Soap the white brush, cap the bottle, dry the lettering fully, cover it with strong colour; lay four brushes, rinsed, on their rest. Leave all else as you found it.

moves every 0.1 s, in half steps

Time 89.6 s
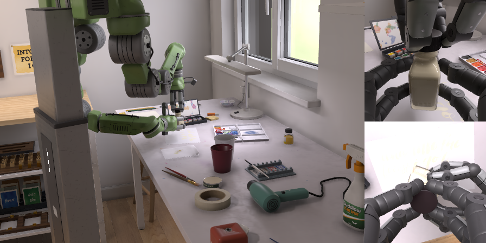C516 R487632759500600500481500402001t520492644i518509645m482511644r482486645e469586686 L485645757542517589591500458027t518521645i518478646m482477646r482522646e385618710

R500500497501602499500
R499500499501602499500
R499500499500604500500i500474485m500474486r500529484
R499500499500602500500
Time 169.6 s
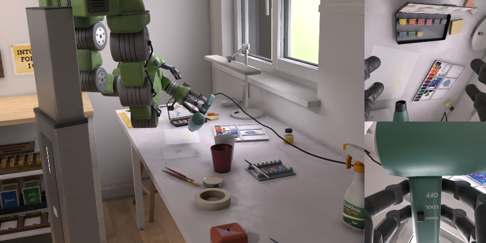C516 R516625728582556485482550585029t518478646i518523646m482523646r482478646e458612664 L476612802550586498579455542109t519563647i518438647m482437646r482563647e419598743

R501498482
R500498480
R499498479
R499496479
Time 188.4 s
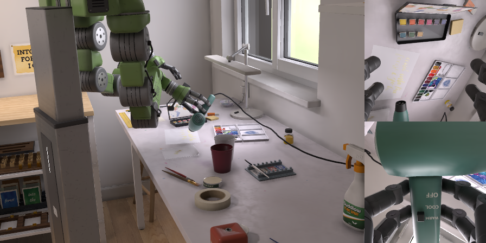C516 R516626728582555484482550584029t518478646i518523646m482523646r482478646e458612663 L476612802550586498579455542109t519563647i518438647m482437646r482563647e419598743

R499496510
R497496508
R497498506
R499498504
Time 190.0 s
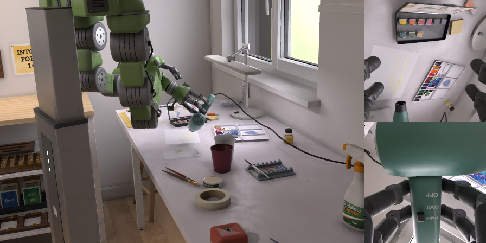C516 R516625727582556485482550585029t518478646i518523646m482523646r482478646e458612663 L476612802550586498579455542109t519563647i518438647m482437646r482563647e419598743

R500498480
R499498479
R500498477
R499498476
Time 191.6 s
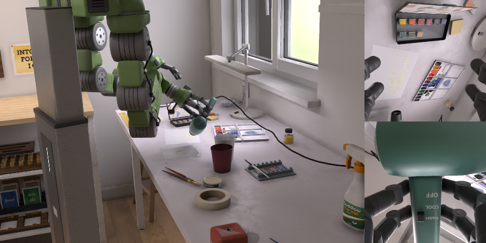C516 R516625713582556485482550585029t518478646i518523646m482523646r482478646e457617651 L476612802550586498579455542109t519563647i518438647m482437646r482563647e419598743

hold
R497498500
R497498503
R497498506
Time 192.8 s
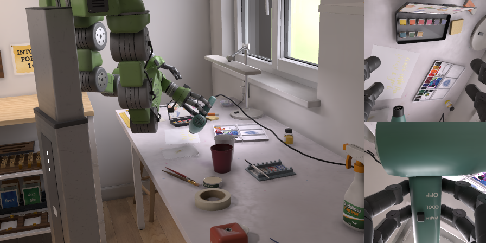C516 R516626721582556484482550585029t518478646i518523646m482523646r482478646e457615657 L476612802550586498579455542109t519563647i518438647m482437646r482563647e419598743

R497496517
R499496518
R499496518
R497496517
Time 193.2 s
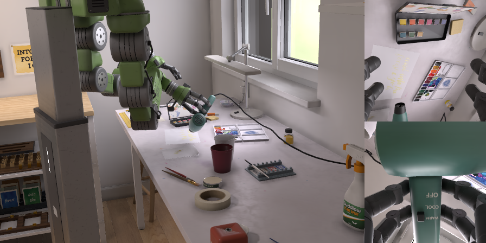C516 R516625725582555484482550585029t518478646i518523646m482523646r482478646e458613661 L476612802550586498579455542109t519563647i518438647m482437646r482563647e419598743

R497498514
R497498514
R497498511
R499496510
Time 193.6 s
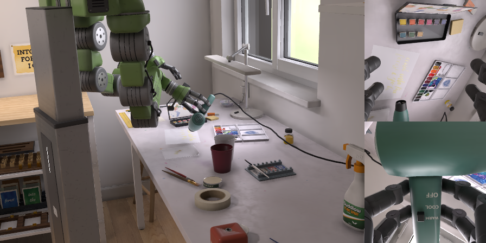C516 R516626729582556484482550585029t518478646i518523646m482523646r482478646e458612664 L476612802550586498579455542109t519563647i518438647m482437646r482563647e419598743

R497496508
R497496506
R499498504
hold
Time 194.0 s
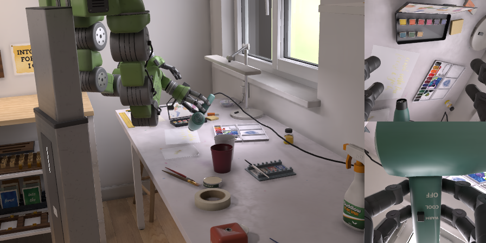C516 R515626731582556485482550585029t518478646i518523646m482523646r482478646e458611666 L476612802550586498579455542109t519563647i518438647m482437646r482563647e419598743

hold
hold
R499496496
hold
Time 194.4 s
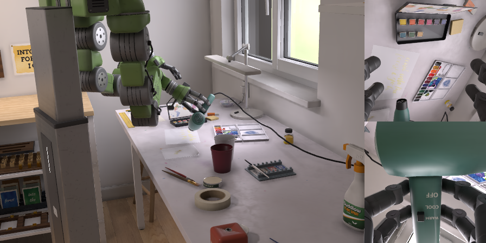C516 R516625730582556485482550585029t518478646i518523646m482523646r482478646e458611666 L476612802550586498579455542109t519563647i518438647m482437646r482563647e419598743

R499496493
R499496490
R499498487
R499498484
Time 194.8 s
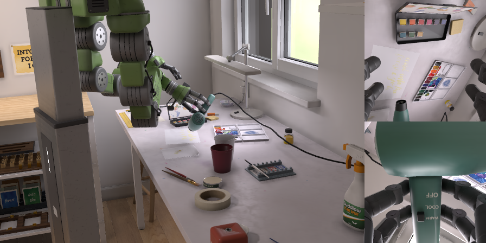C516 R516626729582556485482550585029t518478646i518523646m482523646r482478646e458612664 L476612802550586498579455542109t519563647i518438647m482437646r482563647e419598743

R500498483
R500496483
R500496480
R499498479
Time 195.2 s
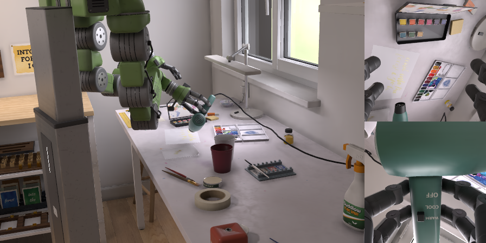C516 R516625725582556485482550585029t518478646i518523646m482523646r482478646e458613661 L476612802550586498579455542109t519563647i518438647m482437646r482563647e419598743

R500498477
R500498477
R500496477
R500498477
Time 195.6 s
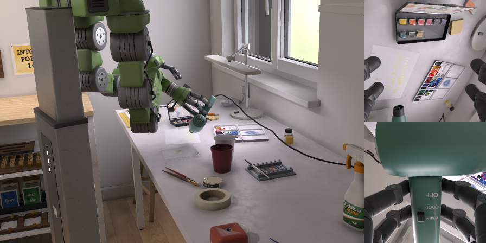C516 R516625720582556485482550585029t518478646i518523646m482523646r482478646e457615657 L476612802550586498579455542109t519563647i518438647m482437646r482563647e419598743

R499498479
R499498479
R499496479
R500496480
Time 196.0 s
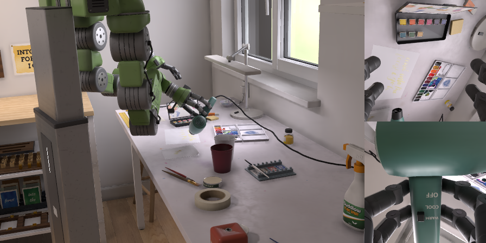C516 R516625716582556485482550585029t518478646i518523646m482523646r482478646e457616654 L476612802550586498579455542109t519563647i518438647m482437646r482563647e419598743

R500496483
R499498484
R499498487
R499498490
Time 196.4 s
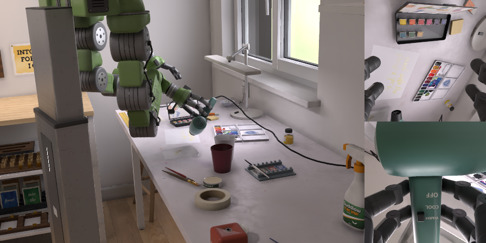C516 R516625714582556485482550585029t518478646i518523646m482523646r482478646e457617651 L476612802550586498579455542109t519563647i518438647m482437646r482563647e419598743

R499498493
hold
hold
hold
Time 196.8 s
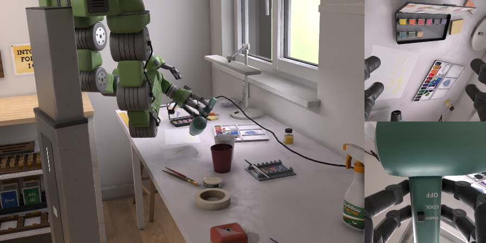C516 R516625713582556485482550585029t518478646i518523646m482523646r482478646e457617651 L476612802550586498579455542109t519563647i518438647m482437646r482563647e419598743

R499498501
R497498506
R497498508
R499496510
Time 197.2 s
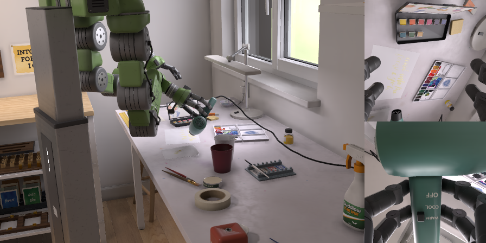C516 R516626715582556485482550585029t518478646i518523646m482523646r482478646e457617652 L476612802550586498579455542109t519563647i518438647m482437646r482563647e419598743

R499496513
R497496514
R497498514
R499498516
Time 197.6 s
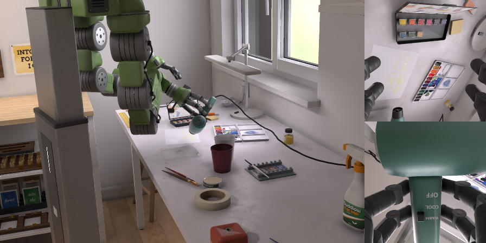C516 R516626719582556484482550585029t518478646i518523646m482523646r482478646e457615655 L476612802550586498579455542109t519563647i518438647m482437646r482563647e419598743

R497496517
R497496517
R499496518
R499498518
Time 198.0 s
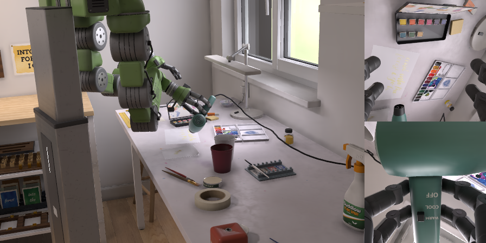C516 R516625723582555484482550585029t518478646i518523646m482523646r482478646e457614659 L476612802550586498579455542109t519563647i518438647m482437646r482563647e419598743

R497496517
R497496517
R497498517
R497498514
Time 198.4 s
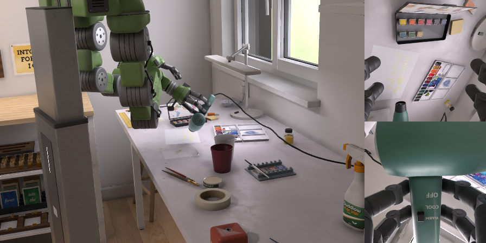C516 R516625727582555484482550585029t518478646i518523646m482523646r482478646e458612663 L476612802550586498579455542109t519563647i518438647m482437646r482563647e419598743

R497498511
R499496510
R497496508
R497498506
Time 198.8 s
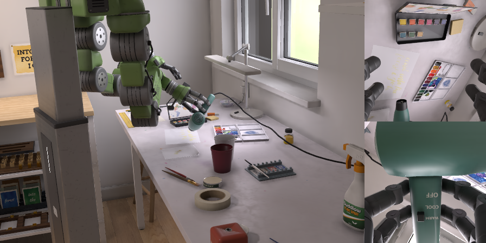C516 R515626730582556484482550585029t518478646i518523646m482523646r482478646e458611665 L476612802550586498579455542109t519563647i518438647m482437646r482563647e419598743

R497498503
R499496501
hold
hold
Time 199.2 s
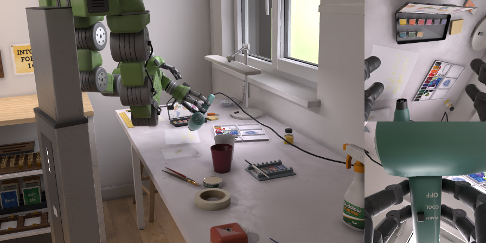C516 R515625731582556485482550585029t518478646i518523646m482523646r482478646e458611666 L476612802550586498579455542109t519563647i518438647m482437646r482563647e419598743

hold
R499496496
hold
R499498493
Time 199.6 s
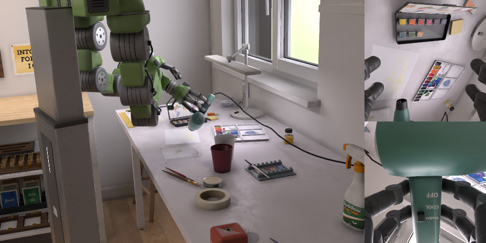C516 R515625730582556485482550585029t518478646i518523646m482523646r482478646e458611666 L476612802550586498579455542109t519563647i518438647m482437646r482563647e419598743

R499498490
R500496486
R499496484
R500498483
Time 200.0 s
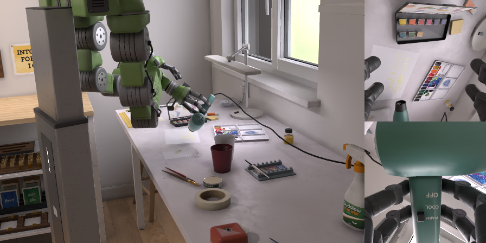C516 R516625728582556485482550585029t518478646i518523646m482523646r482478646e458612664 L476612802550586498579455542109t519563647i518438647m482437646r482563647e419598743

R500496483
R500498480
R499498479
R500498477
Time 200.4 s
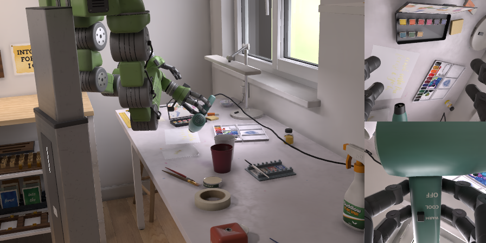C516 R516625724582556485482550585029t518478646i518523646m482523646r482478646e457613660 L476612802550586498579455542109t519563647i518438647m482437646r482563647e419598743

R500498477
R500496477
R499496479
R499498479
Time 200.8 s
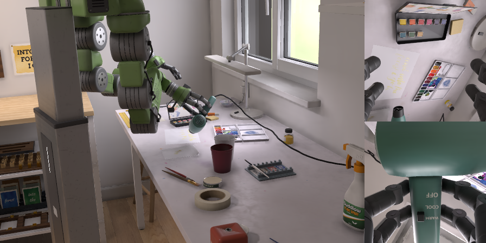C516 R516625719582556485482550585029t518478646i518523646m482523646r482478646e457615656 L476612802550586498579455542109t519563647i518438647m482437646r482563647e419598743

R499498479
R500496480
R500498480
R500498483
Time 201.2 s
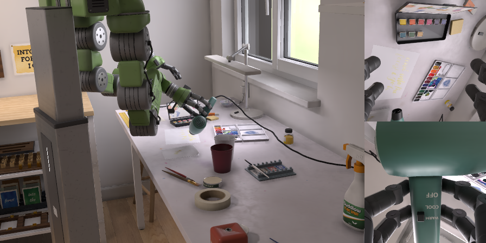C516 R516626715582556485482550585029t518478646i518523646m482523646r482478646e457616653 L476612802550586498579455542109t519563647i518438647m482437646r482563647e419598743

R499498484
R499496487
R499496490t501532484i499453471m499453470r499545472
R500498492
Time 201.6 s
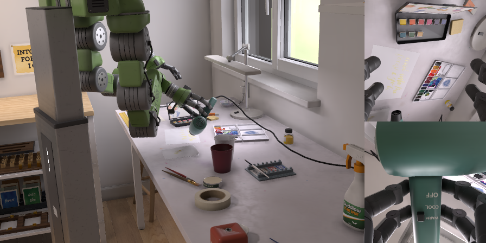C516 R516625713582556485482550585029t518478646i518523646m482523646r482478646e457617651 L476612802550586498579455542109t519563647i518438647m482437646r482563647e419598743

hold
hold
R497498500
R497498503
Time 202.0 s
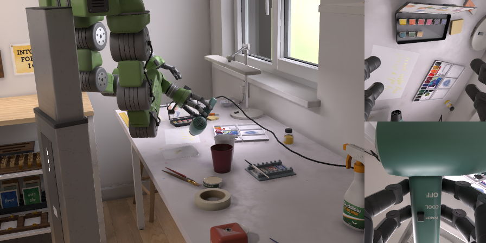C516 R516626713582556485482550585029t519478646i518523646m482523646r482478646e457617651 L476612802550586498579455542109t519563647i518438647m482437646r482563647e419598743

R497496506
R497496508
R499498510
R497498511
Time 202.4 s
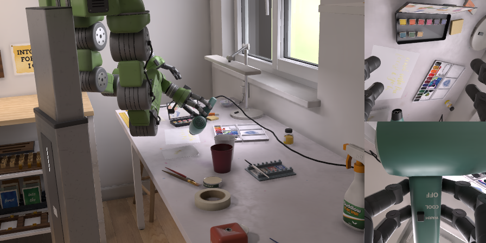C516 R516626716582556484482550585029t519478646i518523646m482523646r482478646e457616653 L476612802550586498579455542109t519563647i518438647m482437646r482563647e419598743

R499496513
R497496514
R497498517
R497498517
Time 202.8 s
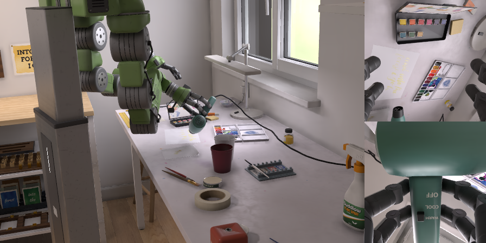C516 R516626720582556484482550585029t519478646i518523646m482523646r482478646e457615656 L476612802550586498579455542109t519563647i518438647m482437646r482563647e419598743

R497496517
R499496518
R499496518
R497496517
